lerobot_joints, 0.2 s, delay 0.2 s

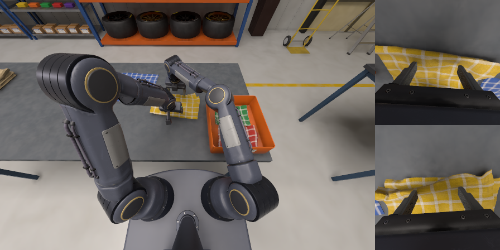R joints -18 79 36 31 -57 83 -135, 649 70 864, 12 0 -99, -10 -100 -1, 88. L joints -35 36 -19 110 -38 20 45, 507 83 862, 42 -5 -91, 10 100 -1, 88. Torso joints 452. Base. Head 0 58. Camera 43 0 1451, 53 0 -85, 0 -100 0
{"right_j1.pos": -18.3, "right_j2.pos": 79.3, "right_j3.pos": 36.1, "right_j4.pos": 30.7, "right_j5.pos": -57.4, "right_j6.pos": 82.5, "right_j7.pos": -135.3, "right_grip.pos": 80, "left_j1.pos": -34.6, "left_j2.pos": 36.3, "left_j3.pos": -19.4, "left_j4.pos": 110.3, "left_j5.pos": -37.7, "left_j6.pos": 20.1, "left_j7.pos": 44.6, "left_grip.pos": 80, "t1.pos": 451.8, "forward.pos": 0.0, "left.pos": 0.0, "turn_left.pos": 0.0, "pan.pos": -0.1, "tilt.pos": 58.0}

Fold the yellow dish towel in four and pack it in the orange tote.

{"right_j1.pos": -18.3, "right_j2.pos": 80.2, "right_j3.pos": 35.6, "right_j4.pos": 31.0, "right_j5.pos": -57.7, "right_j6.pos": 81.7, "right_j7.pos": -134.8, "right_grip.pos": 80, "left_j1.pos": -34.6, "left_j2.pos": 37.7, "left_j3.pos": -20.3, "left_j4.pos": 110.7, "left_j5.pos": -38.2, "left_j6.pos": 18.3, "left_j7.pos": 45.3, "left_grip.pos": 80, "t1.pos": 451.8, "forward.pos": 0.0, "left.pos": 0.1, "turn_left.pos": 0.0, "pan.pos": 0.0, "tilt.pos": 57.9}
